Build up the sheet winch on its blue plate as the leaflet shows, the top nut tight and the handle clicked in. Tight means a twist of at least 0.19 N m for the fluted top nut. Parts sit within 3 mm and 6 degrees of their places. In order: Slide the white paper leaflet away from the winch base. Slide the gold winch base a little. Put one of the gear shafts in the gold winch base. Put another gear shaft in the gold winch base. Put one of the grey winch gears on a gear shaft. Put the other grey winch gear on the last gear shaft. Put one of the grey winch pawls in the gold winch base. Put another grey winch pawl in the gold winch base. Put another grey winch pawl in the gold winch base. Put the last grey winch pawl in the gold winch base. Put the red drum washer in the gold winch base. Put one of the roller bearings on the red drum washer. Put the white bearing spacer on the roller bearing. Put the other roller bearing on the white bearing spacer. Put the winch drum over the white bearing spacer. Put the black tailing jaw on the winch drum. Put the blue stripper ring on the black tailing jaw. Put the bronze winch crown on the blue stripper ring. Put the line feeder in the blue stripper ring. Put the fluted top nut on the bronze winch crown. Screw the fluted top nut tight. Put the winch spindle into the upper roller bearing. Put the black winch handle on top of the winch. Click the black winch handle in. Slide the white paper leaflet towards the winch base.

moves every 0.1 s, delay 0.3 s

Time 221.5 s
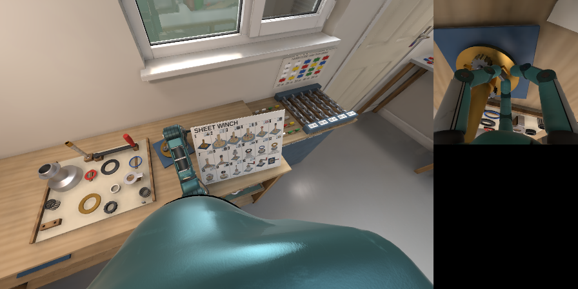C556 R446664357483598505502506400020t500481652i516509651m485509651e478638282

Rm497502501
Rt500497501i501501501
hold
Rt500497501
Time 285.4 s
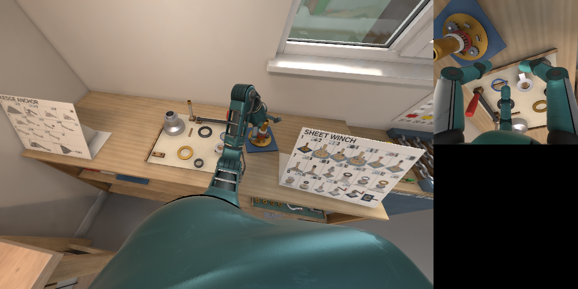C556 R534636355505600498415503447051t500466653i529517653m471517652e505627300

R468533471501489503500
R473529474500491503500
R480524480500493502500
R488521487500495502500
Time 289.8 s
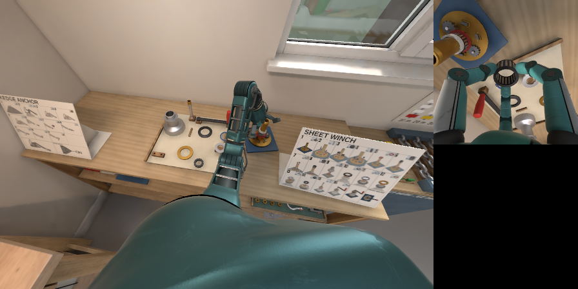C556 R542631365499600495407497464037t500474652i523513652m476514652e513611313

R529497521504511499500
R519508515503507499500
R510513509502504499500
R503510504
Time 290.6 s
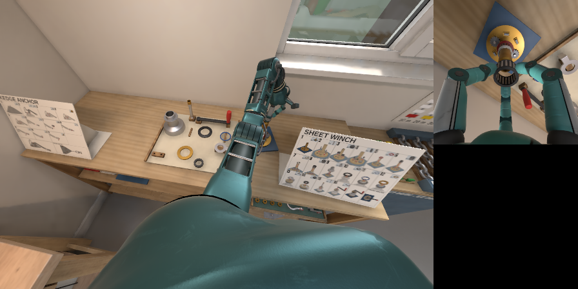C556 R561626379500600500401500489037t500474652i523513652m476514652e521592320

R500505499
R501508499
R501510499
R501510500
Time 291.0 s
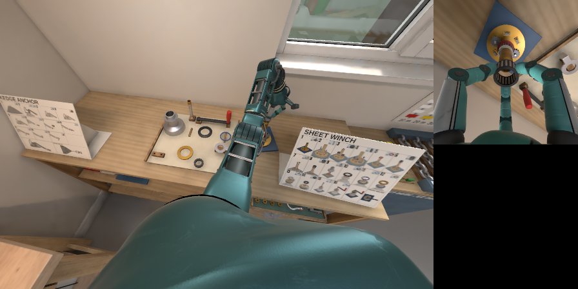C556 R561627379500600501401500489037t500474652i523513652m476514652e521593320

R500511500
R500513500
R499517500
R500519500
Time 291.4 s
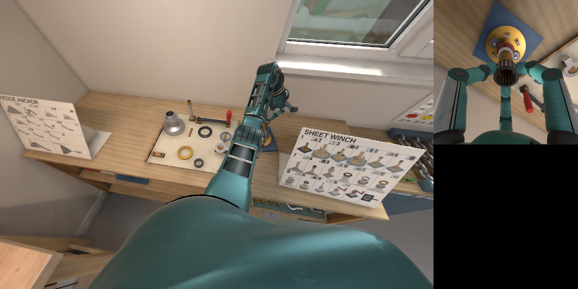C556 R562631379500600501401500489037t500474652i523513652m476514652e521595319

R500520500
R500520500501500500500
R499519500
R500516500
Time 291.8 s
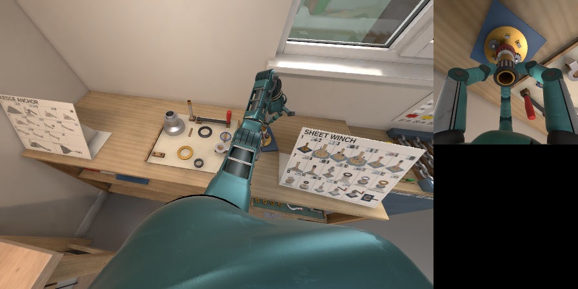C556 R562638379500600501401500489037t500474652i523513652m476514652e521598317

R500510500
hold
hold
hold
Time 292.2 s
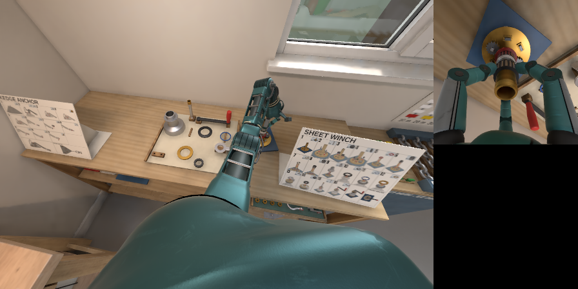C556 R561645379500600501401500489037t500474652i523513652m476514652e521601316

hold
Rt500507498i491496497m509496497
Rt500502499i497499499m503499499
Rt500499500i501500500m499500500
Rt500499500i501501500m499501500
Rt500498500i501501500m499501500
Rt500498500i502501500m498501500
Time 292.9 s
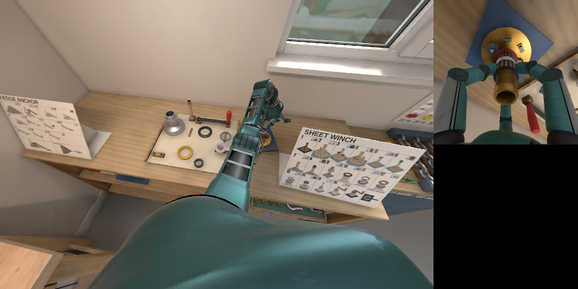C556 R561646379500600501401500489040t500473653i524514653m475515652e521601316

Rt500494500i504503500m495503500
Rt500489500i509505500m491505500
Rt500490500i508505500
hold
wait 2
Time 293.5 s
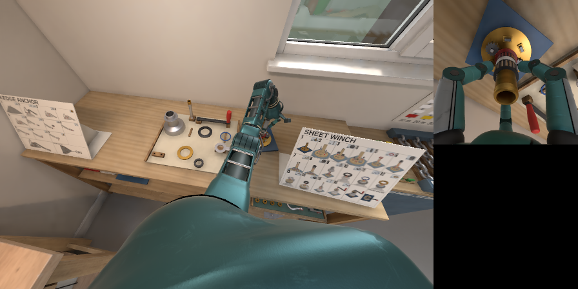C556 R561646379500600501401500489056t500463653i531518653m468519653e521601316

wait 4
R500498500
R500489500
R500478500
R500468500
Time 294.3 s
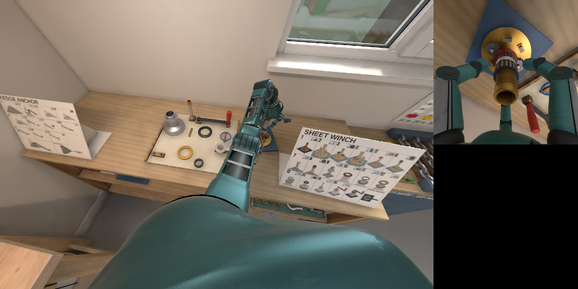C556 R561645379500600501401500489064t500460653i535520653m465520652e521601316

R498465500499499500500
R492470504499497499500
R483480508499493499500
R470488514500488499500
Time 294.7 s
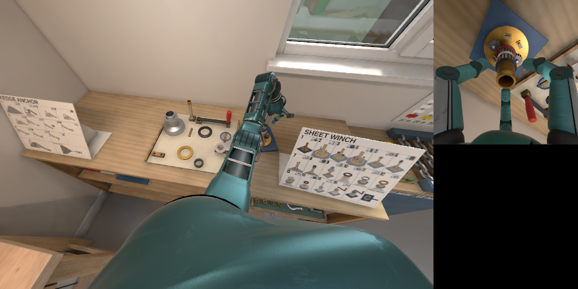C556 R561634379500600501401500488064t500460653i535520653m465520652e521597318

R459492519500484499500
R450495522500482499500
R447496522500481499500
R445496521500480499500
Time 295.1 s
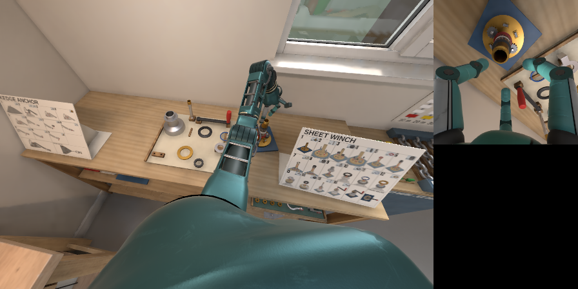C556 R550628385501600501404502473064t500460653i535520653m465520652e515595321

R444497519500480499500
R444497517501481499500
R443498516501481499500
R442499514501481499500
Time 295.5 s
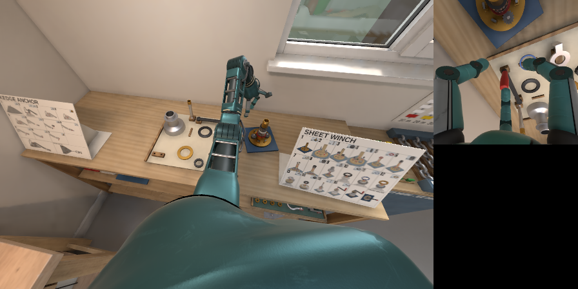C556 R528626393503600501415503448064t500460653i535520653m465520652e503595323

R442499512501481499500
R442498509501481499500
R442498507501481500500
R441499505501482500500
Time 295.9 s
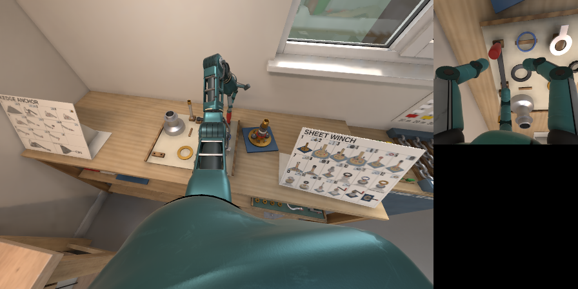C556 R504626399505600503432505427064t500460653i535520653m465520652e491595324

R441500503502482500500
R441500501502481499500
R441501499502481499500
R441502498502481499500
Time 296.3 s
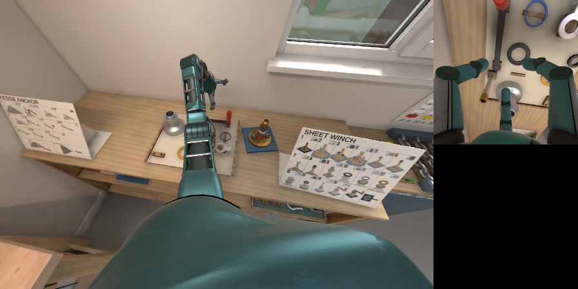C556 R480625402504600506454507412064t500460653i535520653m465520652e480595323

R441504497502481500500
R442507496502480500500
R445510496502480501500
R453516497502482501500
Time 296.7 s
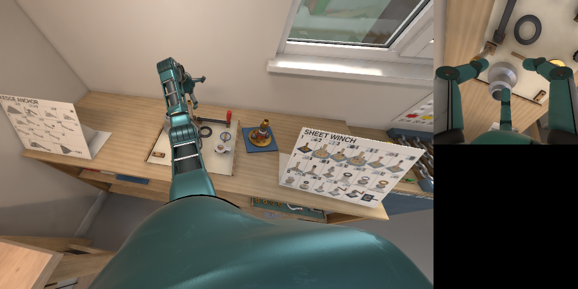C556 R456626401504599509480510403064t500460653i535520653m465520652e469595320

R462520498502485502500
R476521499502490502500
R488519500501494502500
R496513501
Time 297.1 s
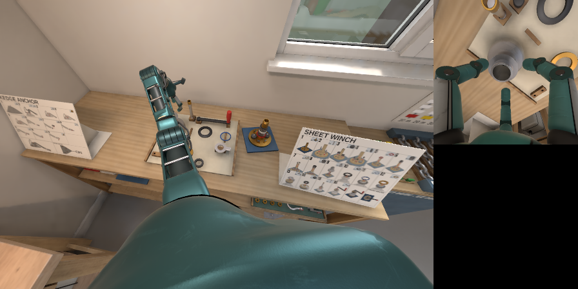C556 R436632400501599513505512401064t500460653i535520653m465520652e462595318

hold
hold
hold
R501506499
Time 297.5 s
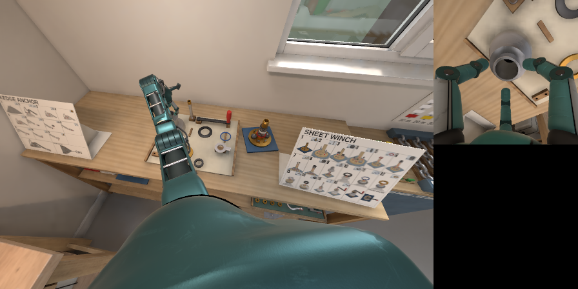C556 R432637401498599513511513401064t500460653i535520653m465520652e461597316

R501513500501500499500
R501516500
R500515500
R500509499
R500503500
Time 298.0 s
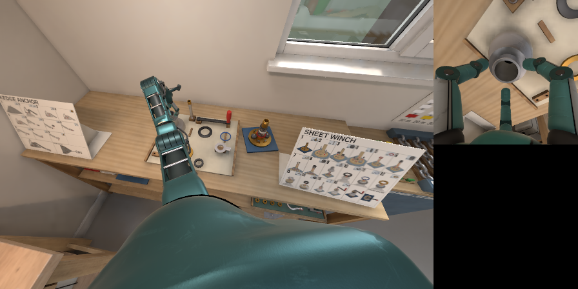C556 R432641401499599514511514402064t500460653i535520653m465520652e461599316

hold
hold
Rt500504500i497498500m502499500
Rt500506500i495497500m504497500
